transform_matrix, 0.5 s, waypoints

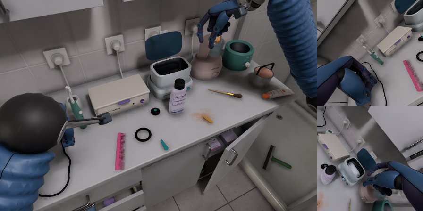R 698 -186 248, 0 0 -100, 99 14 0, 0, tips 22 51 143, 23 91 142, 7 34 81, -9 31 71. L 647 305 155, 3 -1 -100, -100 3 -3, 0, tips 22 -47 90, 15 -43 143, 7 -35 80, -9 -31 70. Camera 301 267 599, 57 -35 -74, -52 -86 1
right matrix: -0.136 0.991 0.003 0.698 0.991 0.136 -0.005 -0.186 -0.005 0.003 -1.000 0.248; gripper: 0.000; thumb: 0.022 0.051 0.143; index: 0.023 0.091 0.142; middle: 0.007 0.034 0.081; ring: -0.009 0.031 0.071
left matrix: -0.025 -0.999 0.034 0.647 -1.000 0.025 -0.011 0.305 0.011 -0.034 -0.999 0.155; gripper: 0.000; thumb: 0.022 -0.047 0.090; index: 0.015 -0.043 0.143; middle: 0.007 -0.035 0.080; ring: -0.009 -0.031 0.070

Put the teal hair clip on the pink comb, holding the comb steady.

right matrix: -0.202 0.979 0.013 0.697 0.979 0.202 -0.020 -0.173 -0.022 0.009 -1.000 0.248; thumb: 0.021 0.051 0.142; index: 0.023 0.090 0.142; middle: 0.006 0.034 0.080
left matrix: -0.026 -0.999 0.034 0.647 -1.000 0.026 -0.012 0.306 0.011 -0.035 -0.999 0.154; index: 0.015 -0.042 0.143; ring: -0.009 -0.031 0.071
